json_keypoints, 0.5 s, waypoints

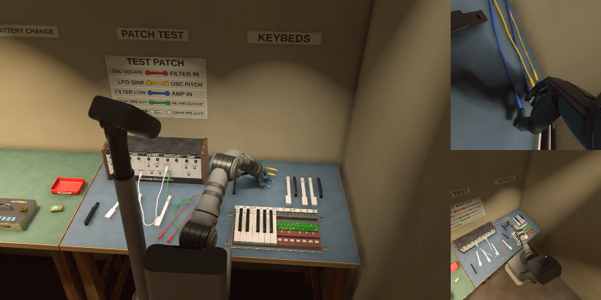R 622 -231 11, -13 -39 -91, 95 -32 0, 10, tips 14 23 91, 15 55 92, 5 36 62. Base. Camera -848 -149 1244, 81 6 -58, 7 -100 0
{"arm": {"points": [637.6, -184.1, 120.2, 608.0, -226.2, 10.8, 636.3, -235.6, 10.8], "thumb": [14.4, 23.4, 90.6], "index": [14.6, 55.3, 91.9], "middle": [5.4, 36.3, 62.2]}, "base": [0.0, 0.0, 0.000]}

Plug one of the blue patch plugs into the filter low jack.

{"arm": {"points": [637.6, -184.6, 108.2, 608.6, -225.8, -1.7, 636.9, -235.0, -1.7], "thumb": [14.5, 25.7, 90.5], "index": [14.7, 53.1, 91.4], "middle": [5.4, 36.3, 62.3]}, "base": [0.1, -0.3, 0.000]}
